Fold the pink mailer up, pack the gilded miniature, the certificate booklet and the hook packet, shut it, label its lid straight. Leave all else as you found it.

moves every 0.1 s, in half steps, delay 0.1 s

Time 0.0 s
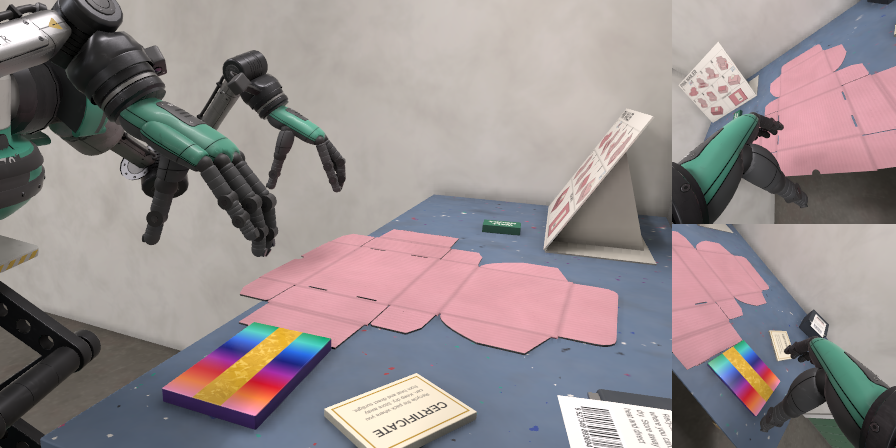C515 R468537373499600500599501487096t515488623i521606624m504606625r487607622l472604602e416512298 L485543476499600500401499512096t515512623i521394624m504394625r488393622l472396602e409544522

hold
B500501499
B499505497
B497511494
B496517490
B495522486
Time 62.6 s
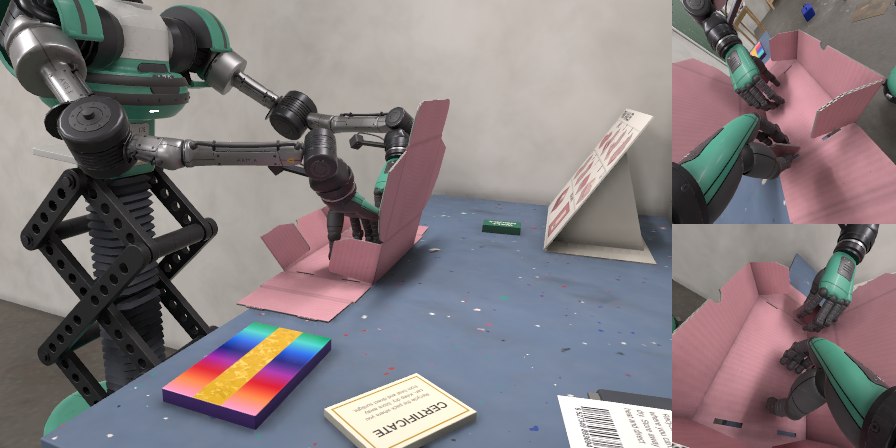C515 R505574468500600500556500583053t515512624i522581625m504579625r488580622l473582609e412520445 L527570505512599498535497593015t514457623i522443624m504412626r488411622l472426609e473518582

Rt493509499 L498528499510500493500e499500502
Rt496507499i500495500 L502528496510500493500e501498498
L504526497511498496500t500497499i499504499
Rt500504500 L504528495513498500500t501495498
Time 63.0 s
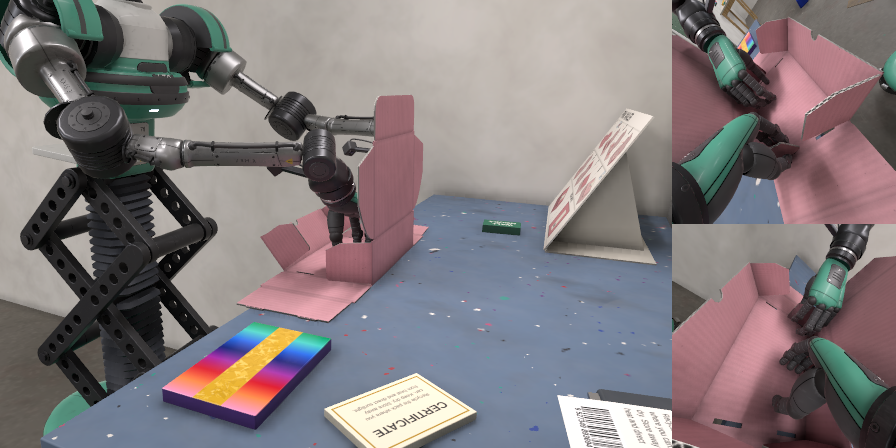C515 R505574468502600501555498583047t509518623i521580626m504579625r488580622l473582609e412520445 L526573505517598504535490593015t514458623i522443623m504413625r488411622l473426609e473519583

Rt502502500i500495499 L506530496517498501500t501493498i500502500
Rt503501501i500494499 L507530499520498505500t501492497i500503499m500498501
Rt504500501 L508530502522498506500t501490497i500503499
Rt506499501 L507530503520498505500
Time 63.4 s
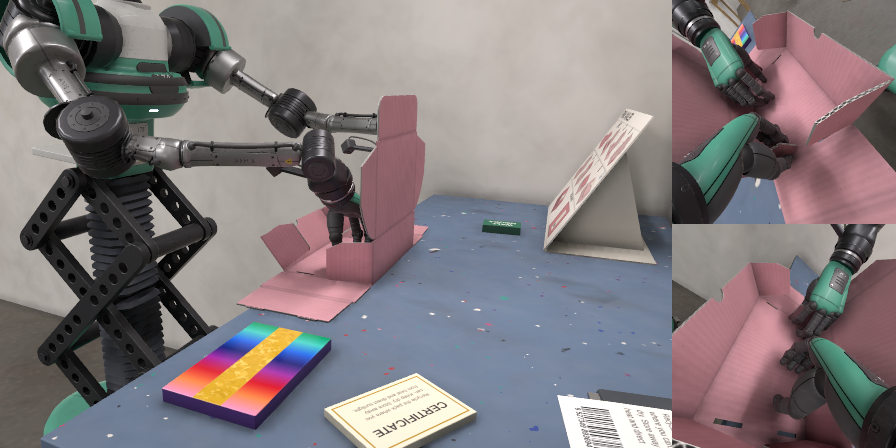C515 R505574468502600500555499583046t509519623i521580625m504579625r488580622l473582609e412520445 L526573504516598512534483592014t514458623i522443624m504415623r488411622l473426609e473517579

Rt507499501 L507530503515498505500
Rt508498502 L508532506514498504500
Rt509497502
Rt510497502
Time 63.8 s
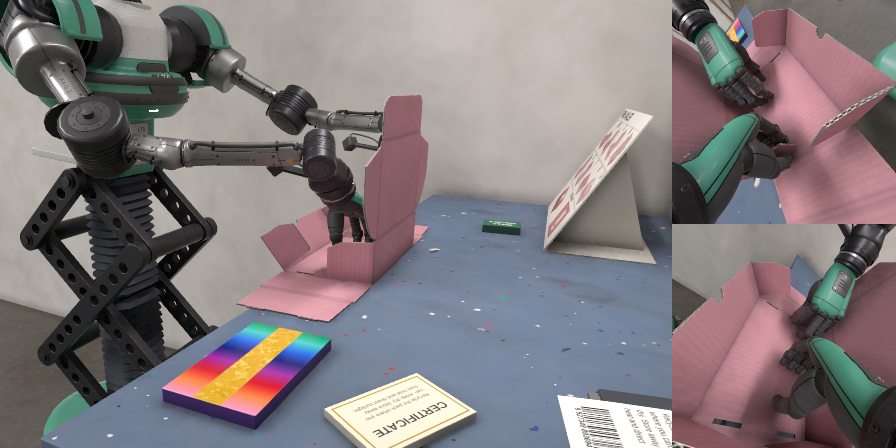C515 R505574468502600500555499584045t509518624i521578625m504579625r488580622l473582609e413520445 L526573504515597516534479592014t514457623i522442624m504415622r488411622l474426609e474515576

Rt511495502
Rt512493501i500499500m500501500r500501500l500502500 Lt499499500
R496524494t513486501i500506500m500507500r500507500l500507500 Lt500498499
R495514496t513477500i500515500m500513500r500512500l501509499 Lt500495498
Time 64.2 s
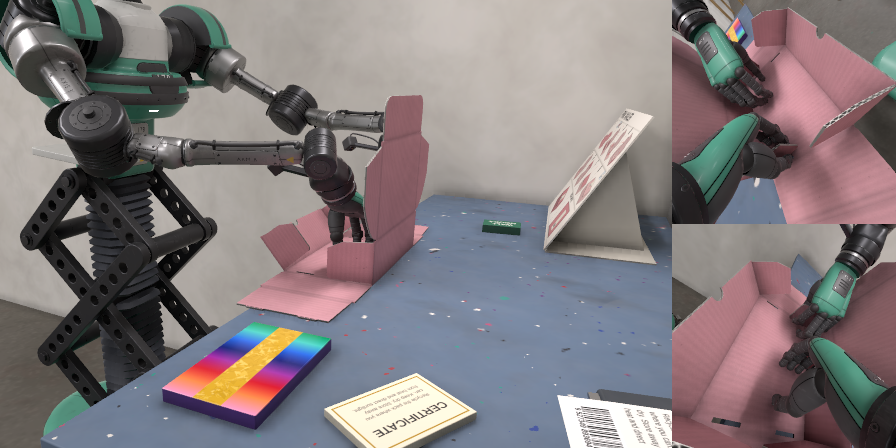C515 R506574467502600499555500584045t511518624i521576625m504580625r488581622l472583609e413520445 L526573504515597516534479592014t514459624i522443624m504415622r488411622l474426609e474515576

R495494496503504504500t512469498i500520500m500517500r500516500l500511497 Lt501492496
R496470494502508501500t507467494i500522499m500518500r500514500l500513495 Lt501491495r499499500
R498442490503516499500t497483496i499516499m500517500r500512500l499512494e479486470 L507530510t501489495
R494432484502526501500t493497500i500507500m500510500r500508500l499509495e471484462
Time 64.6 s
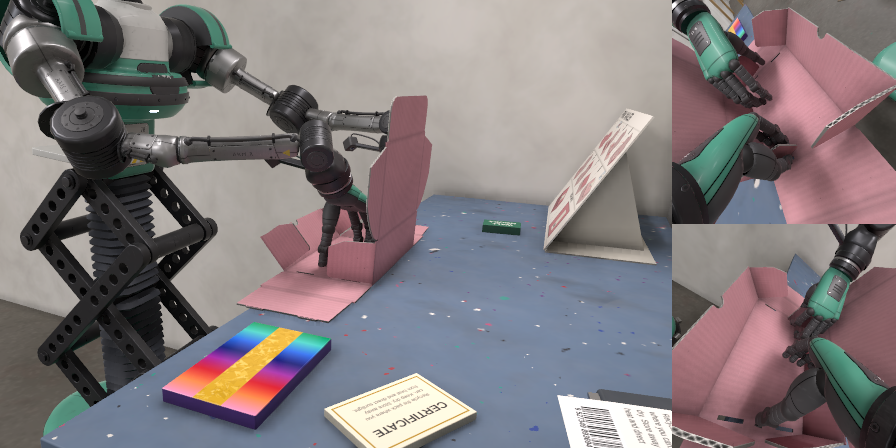C515 R504570467501600499558500582096t524485622i521600625m504600626r487598622l472598606e411520443 L526573503515597516534479592014t514459623i522443624m505417621r488412622l473426609e474515576

R490426480502536501500t492504502i500503500m500504500r500507500e462486458
R483428474503544499500t495505502l500503499e453488458 Lr500499500
R477440465504550497500t498503501 Lr500498500
R471460458504556497500 Lr500497500
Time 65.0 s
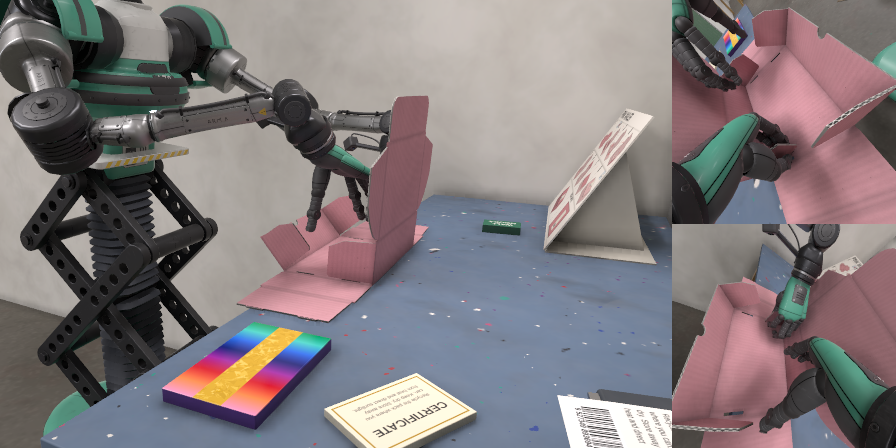C515 R501556463501600500575499566096t516486623i521604625m504607625r487607622l472604602e403517435 L526573503515598517534479592014t514458622i522443624m505416621r488412622l473426609e474515576

R467480453504560495500
R462490449504562491500 Lr500496500
R458500449503560488500
R451508453503556488500
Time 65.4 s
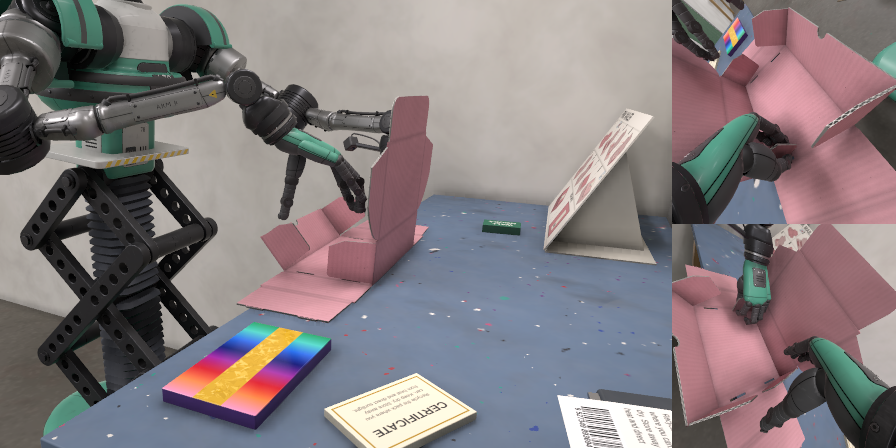C515 R493549453507600501596493528096t515487623i521604625m504607625r487607622l472605602e387516427 L526573503515597517534479592014t514458622i522443624m505416621r488412621l473426609e474515575

R443520458502548486500
R434530462499540484500
R428536466498536481500
R424538469498534481500
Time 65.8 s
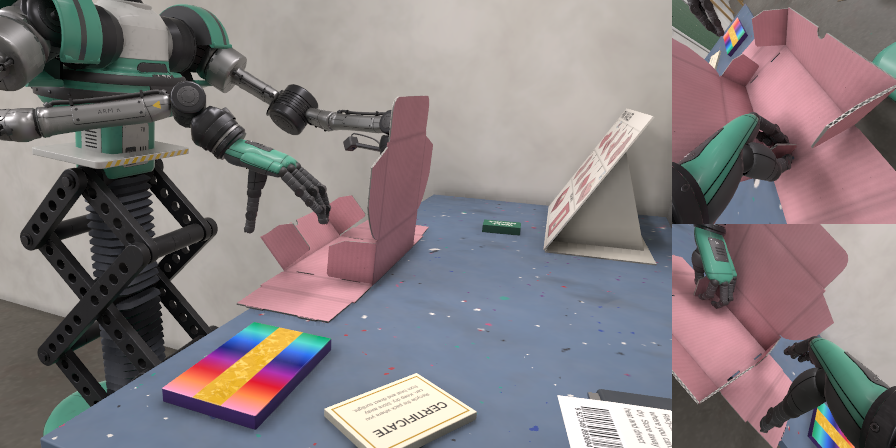C515 R480551444518598497598482492096t515487623i521604625m504607625r487607622l472605602e367514424 L526573503515597517534479592014t514458622i522442624m505416621r488411621l473426609e474515575

R425542472498532481500
R428544475496530480500
R435552483494524475500
R445560490491518472500
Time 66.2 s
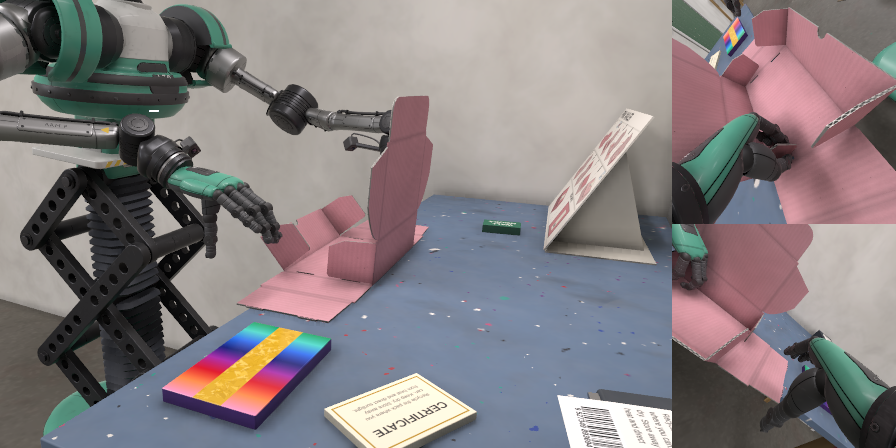C515 R464559438532594489589466471096t515487623i521604625m504607625r487607622l472605602e347507424 L526573503515597517534479592014t514458622i522442624m505416621r488411621l473426609e474515575

R456570499488512468500
R465574504487506467500
R472568507488502474500e443588628
R480558506490502480500e464570620
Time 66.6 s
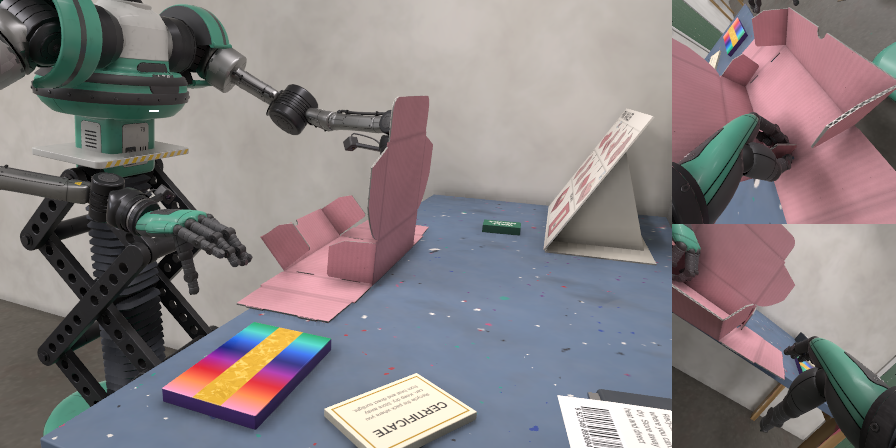C515 R453572438554581478575442468096t515487623i521604625m504607626r487607622l472605602e331520441 L526573503515597517534479592014t514458622i522442624m505416621r488411621l473426609e474515575

R486552502491502482500e480554603
R488560503492502483500e499538568
R494570504492500483500
R504568502492500483500
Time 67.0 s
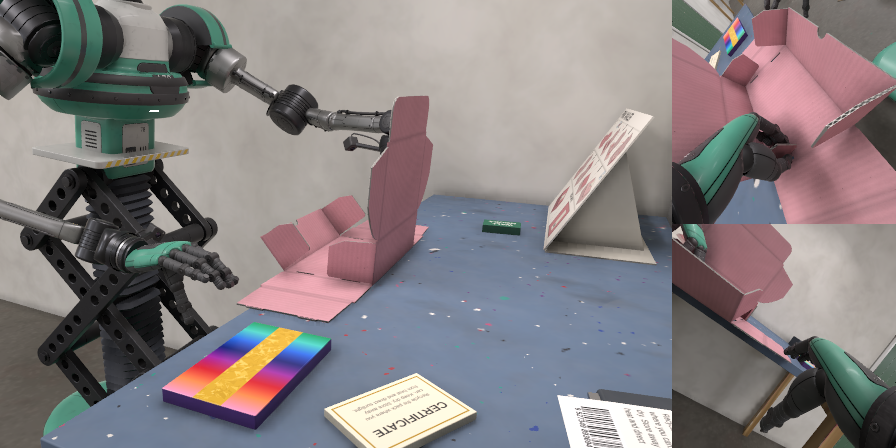C515 R450584439564572472566430471096t515487623i521604625m504607626r487607622l472605602e326531462 L526573503515597517534479592014t514458622i522442624m505416621r488411621l473426609e474515575

R515558496493500486500
R524544491496500489500
R533528487497498492500
R534510485498500495500
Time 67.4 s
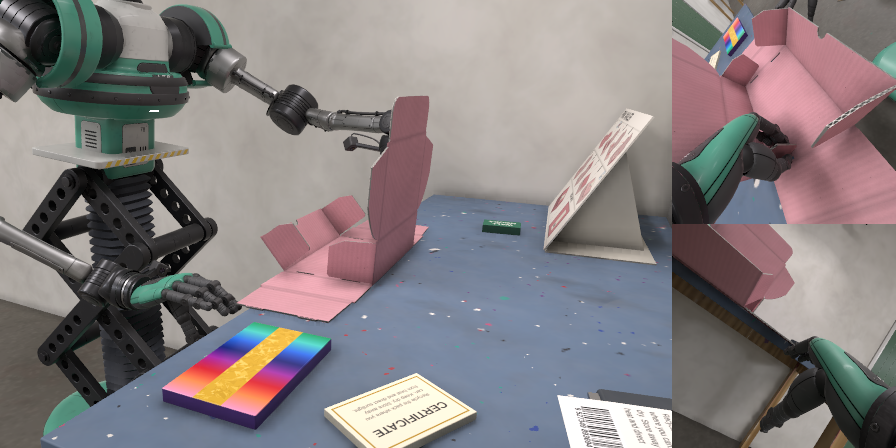C515 R452593438570564470559423474096t515487623i521604625m504607626r487607622l472605602e334535458 L526573503515597517534479592014t514458622i522442624m505416621r488411621l473426609e474515576

R530492488
R523476493500500500500
R514462498
R508458502502500501500e481494509
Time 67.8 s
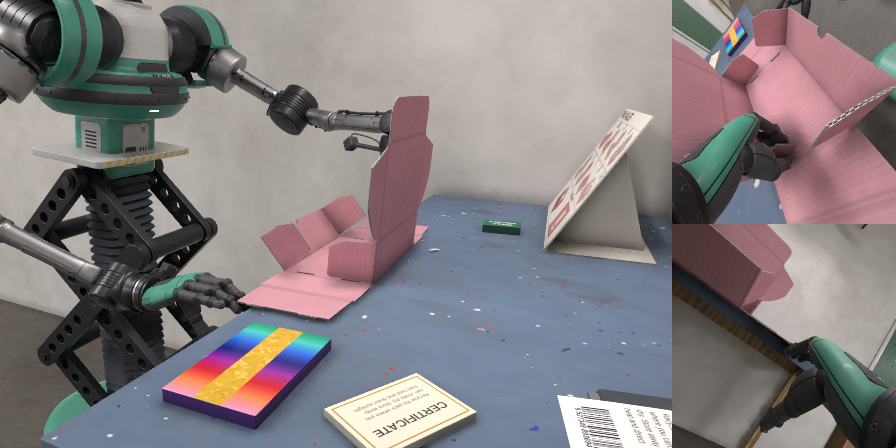C515 R458591436572562469556421475096t515487623i521604625m504606626r487607622l472605602e339537457 L526573503515597517534479592014t514458622i522442624m505416621r488411621l473426609e474515576

R508454506504500500500e478496514
R510454511509500500500e479496517
R510456516513500501500e481498522
R511456518515500500500i500503499m501502499e483504532
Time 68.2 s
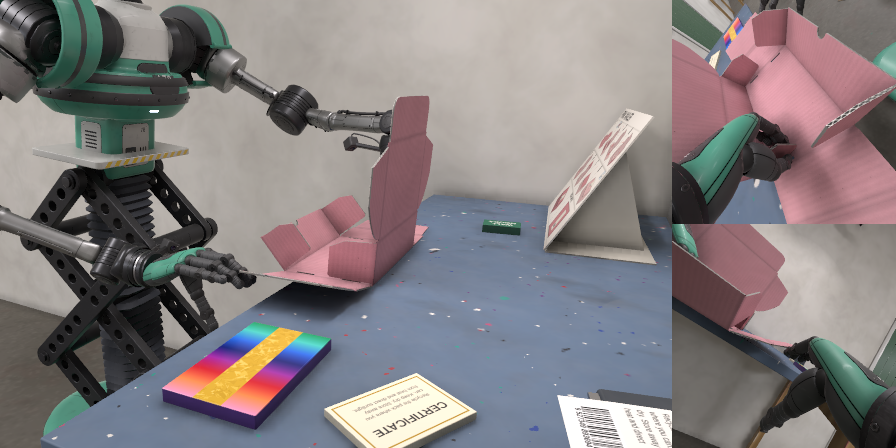C515 R458582438573562471556422472096t515487623i521603625m504605626r487607622l472605602e334536459 L526573503515597517534479592014t514458622i522442624m505416621r488411621l473426609e474515576

R514458522517498501500i501505498e487510542
R515460525516498503500i501506498e491512549
R517460526518498504500i501506498m500499500e496508533
R519460526518498504500i501507498e499494488
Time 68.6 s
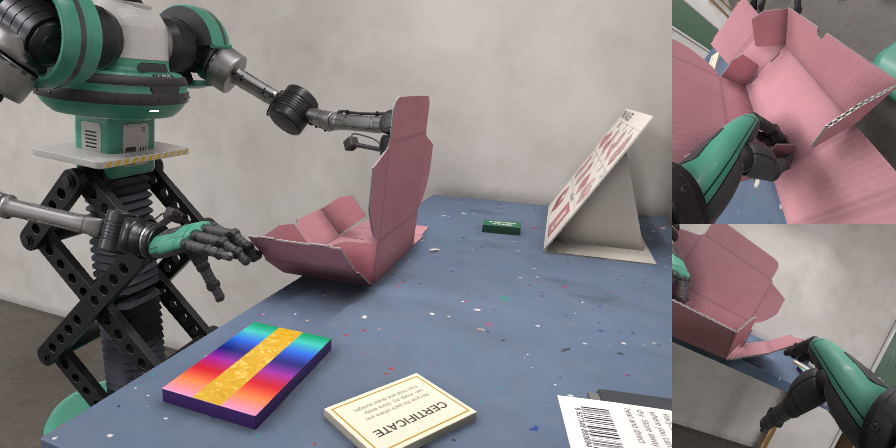C515 R460572443572567480558427463096t515488623i521603625m505607625r487607622l472605602e331537468 L526573503515597517534479592014t514458622i522442624m505416621r488411621l473426609e474515575

R520462529519496507500e502480444
R522466528518494508500
R525472527517494510500
R529478518513494510500
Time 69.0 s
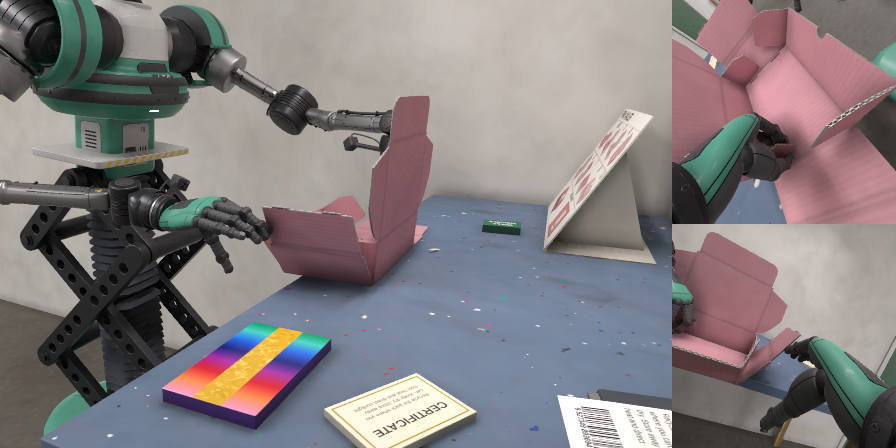C515 R464564450569572492562435455096t515488623i521606624m505606625r487607622l472605602e332534459 L526573503515597517534479592014t514458622i522442624m505416621r488411621l473426609e474515575

R533486504506494511500
R531492495499494511500
R527496490496494509500i501502499
R519500493496496505500
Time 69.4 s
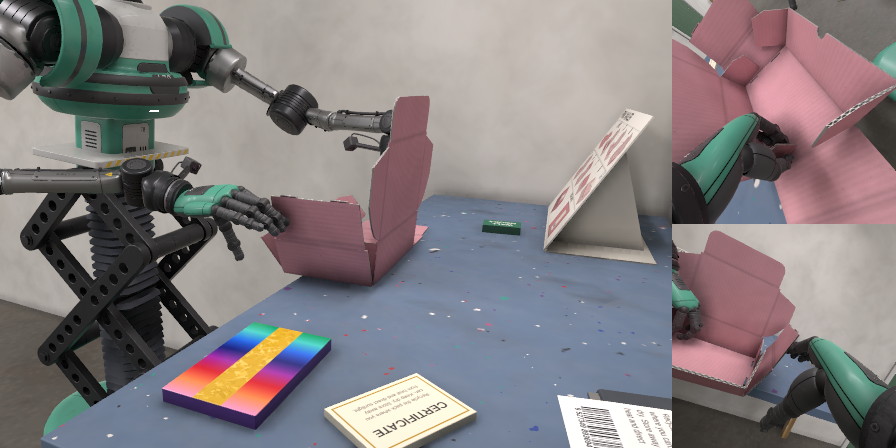C515 R468561451564576497567441455096t515488623i521607624m505606625r487607622l472605602e339530447 L526573503515597517534479592014t514458622i522442624m505416621r488411621l473426609e474515575

R511502496
R505502498
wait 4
R507502499
hold
hold
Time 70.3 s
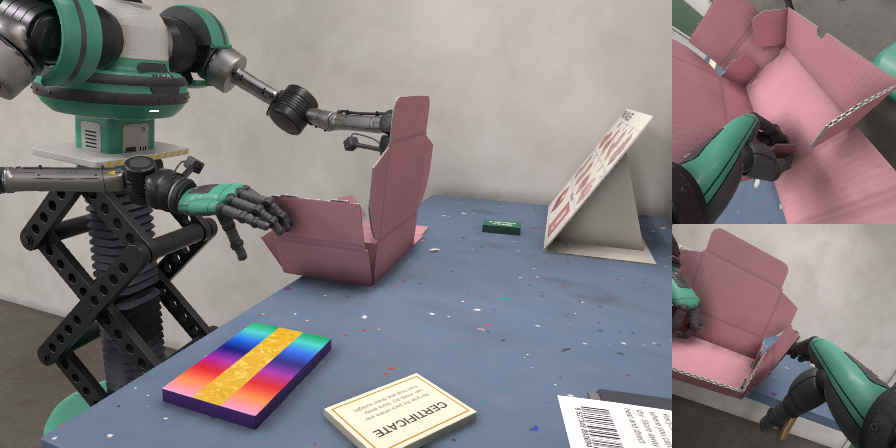C515 R470560450563577496569441457096t515488623i521605625m505606625r487607622l472605602e341529444 L526573503515597517534479592014t514458622i522442624m505416621r488411621l473426609e474515575

Ri500505498
hold
R506502501
R506500505497502501500
R508500511495506502500i501504498 L504530511506500501500
R511500518491514500500 L504532511504498500500
R514500526488518501500 L504532511504498500500r500501500
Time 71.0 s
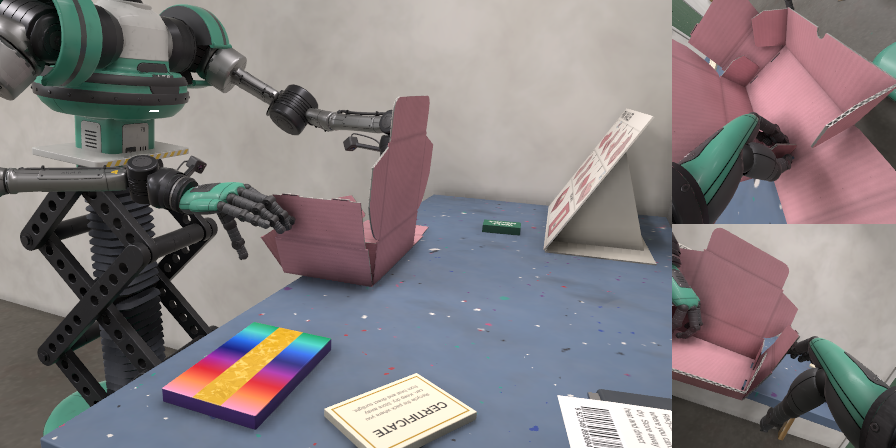C515 R471560451563577494568441457096t515488623i521606624m505606625r487607622l472605602e341531445 L526573503515598516534480592014t514458622i522442624m505416621r488411621l473426609e474515576

R516500532486520502500e527544550 L506530511504498500500
R520498533483522503500i501503498e534544551 L506530511504498500500r499502501
R521496530485520504500e540542552 L506530511504498500500r500501501
R526494525488518507500e545536545 L506530511504498500500
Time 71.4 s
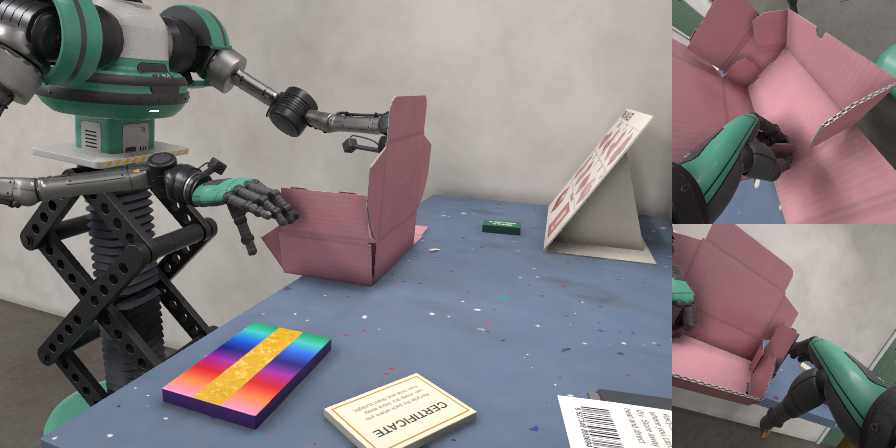C515 R473559456561576479563437454096t515488623i521606624m505606625r487607622l472605602e347540456 L526574503516598514534482592013t514458622i522443624m505417621r488411621l473426609e474516578

R531490519492512512500 Lr500499499
R534488512495504515500 L506530511
R534488503500494515500i501505497
R537490497500486513500
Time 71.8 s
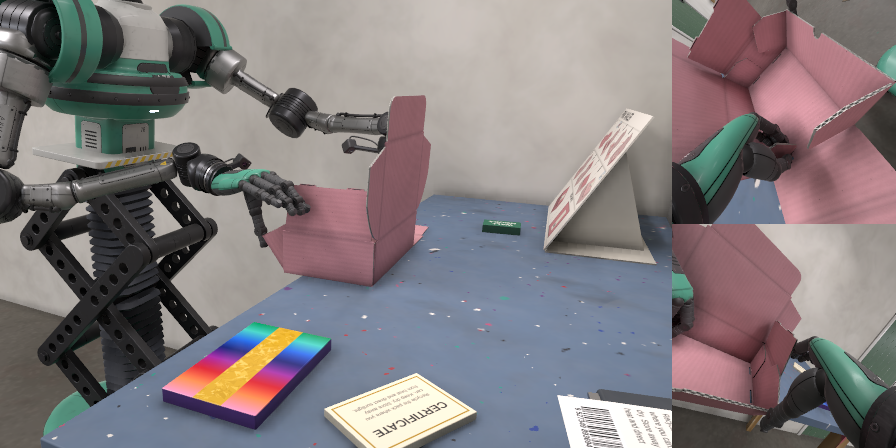C515 R478557461552578466562438452096t515487623i521605624m505606625r487607622l472605602e357546463 L526574503516598512534483593013t514458622i522443624m505417622r487412621l473426609e473517578

R537490495501480512500i500506497
R537492497503474512500i500506497
R537496502506466516500t501502501i501506497
R536502504506460520500i502506497
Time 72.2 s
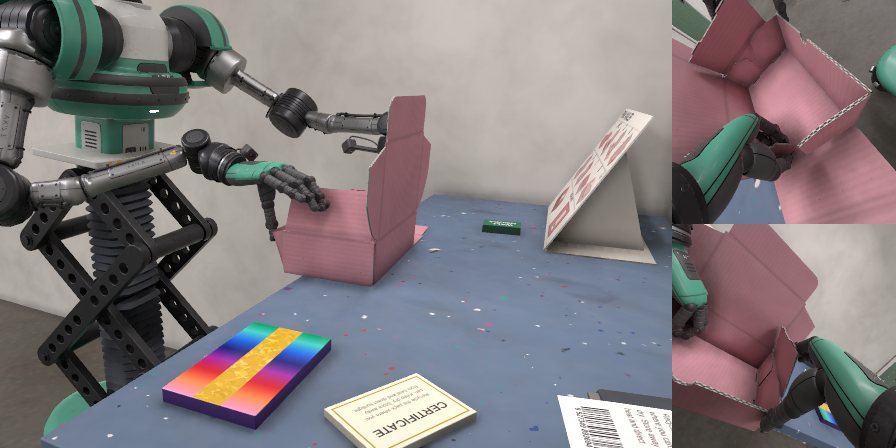C515 R484555461549583474574445461096t515486622i520607624m505606625r487607622l472605602e363544456 L526574503516598512534483593013t514458622i522443624m505417622r487411621l473426609e473517578

R535510505509462528500
R532516506511466538500t501503501
R528520506507476545500t501503501i503504498
R522522504503488546500t501504501
